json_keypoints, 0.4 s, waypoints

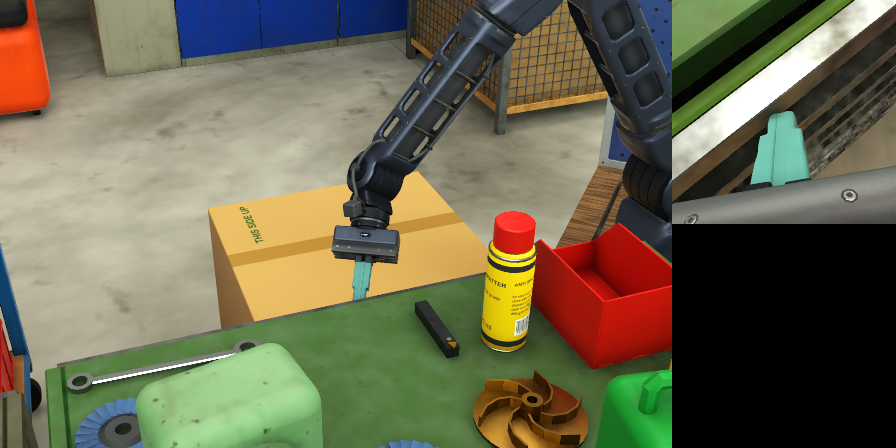R 702 -500 47, 74 20 -64, 26 -96 0, 0. Camera 1775 13 911, -76 -39 -52, -45 89 -2
{"arm": {"points": [613.4, -524.9, 123.9, 699.2, -490.8, 46.6, 704.5, -510.1, 46.6]}}

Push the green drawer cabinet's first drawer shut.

{"arm": {"points": [611.6, -528.6, 125.2, 697.5, -494.2, 48.2, 702.9, -513.5, 48.1]}}
